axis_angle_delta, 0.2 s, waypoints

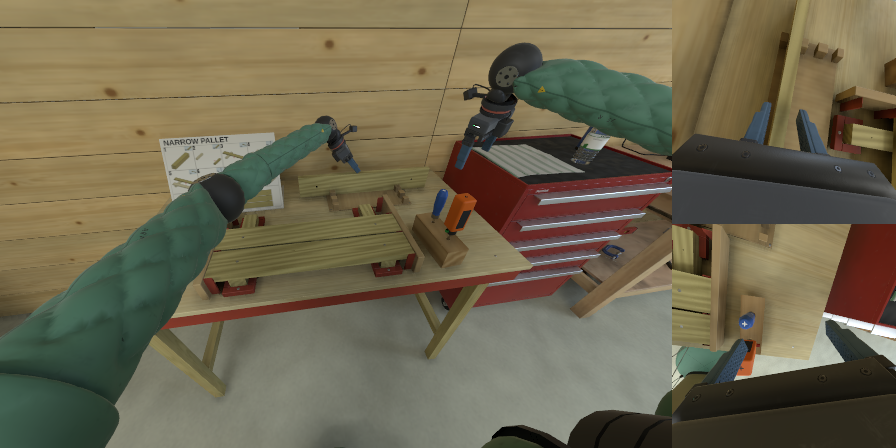R 689 -496 298, 20 -12 -97, 42 -89 19, 110. L 1017 -241 126, 0 -60 -80, -100 0 0, 37. Base. Head -9 39. Camera 148 -19 552, 76 -12 -64, -16 -99 0

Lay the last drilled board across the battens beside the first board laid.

right position: 0.1 -0.1 -0.1; gripper: 11.0
left position: 0.2 -0.7 -2.5; rotation: 0.81 -0.58 -0.03 0.1
base: 0.0 0.0 0.0
